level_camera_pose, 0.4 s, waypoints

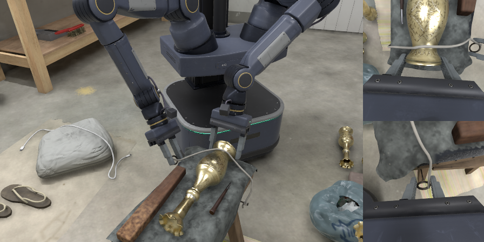R -47 656 755, 38 81 -45, -63 -13 -77, 30. L 108 590 711, -17 94 -29, -85 1 53, 76. Camera 934, -2 56 83, 100 4 0
R488664439538581455437487423030 L527647428483594471415501553076

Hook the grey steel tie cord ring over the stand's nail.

R489671438524592470444488418025 L527647428483594471415500552066
